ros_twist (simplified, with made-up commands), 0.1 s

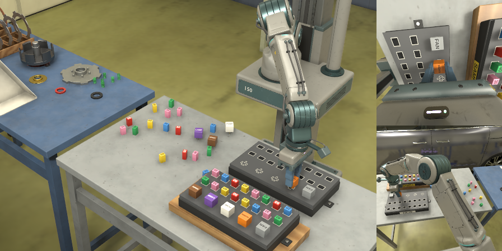R 582 353 71, 0 1 -100, 100 -4 0, 26. Camera 1736 888 1107, -64 -51 -57, -62 78 0

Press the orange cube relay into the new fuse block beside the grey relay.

twist: {linear: {x: -0.001, y: -0.002, z: -0.027}, angular: {x: 0.00, y: 0.00, z: 0.00}}
gripper: {position: 0.000}
